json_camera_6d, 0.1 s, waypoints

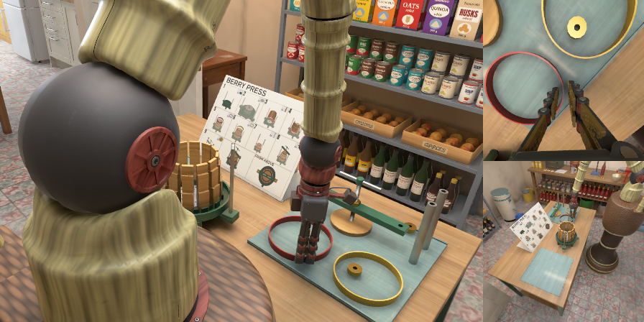R 150 217 940, -4 88 48, -3 48 -88, 19. Base. Camera 678, 4 -87 -48
{"arm": {"position": [0.150, 0.217, 0.940], "rotation": [0.999, 0.050, -0.004, -0.027, 0.480, -0.877], "gripper": 0.019}, "base": [0.000, 0.000, 0.000]}

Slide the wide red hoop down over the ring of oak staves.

{"arm": {"position": [0.150, 0.222, 0.943], "rotation": [0.999, 0.047, -0.001, -0.023, 0.482, -0.876], "gripper": 0.019}, "base": [0.000, 0.000, 0.001]}
